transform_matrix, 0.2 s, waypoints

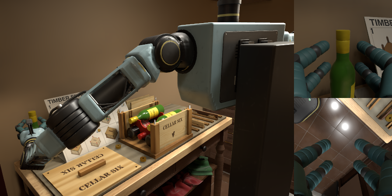R 344 -408 244, 0 0 -100, 81 -58 0, 32, tips 18 -24 131, 19 24 131, -19 24 131, -19 -24 131. L 529 545 209, 98 -9 19, -9 -100 0, 38, tips 19 27 131, 19 -27 131, -19 -27 131, -19 27 131. Base. Camera -405 561 533, 83 -49 -27, -52 -85 -3
right matrix: 0.581 0.814 -0.001 0.344 0.814 -0.581 -0.001 -0.408 -0.001 0.000 -1.000 0.244; gripper: 0.032; thumb: 0.018 -0.024 0.131; index: 0.019 0.024 0.131; middle: -0.019 0.024 0.131; ring: -0.019 -0.024 0.131
left matrix: -0.188 -0.094 0.978 0.529 0.022 -0.996 -0.091 0.545 0.982 0.005 0.190 0.209; gripper: 0.038; thumb: 0.019 0.027 0.131; index: 0.019 -0.027 0.131; middle: -0.019 -0.027 0.131; ring: -0.019 0.027 0.131
base: 0.000 0.000 0.000

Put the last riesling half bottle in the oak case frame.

right matrix: 0.581 0.814 -0.001 0.345 0.814 -0.581 0.000 -0.408 -0.001 -0.001 -1.000 0.244; gripper: 0.033; thumb: 0.018 -0.025 0.131
left matrix: -0.188 -0.094 0.978 0.538 0.022 -0.996 -0.091 0.544 0.982 0.005 0.189 0.209
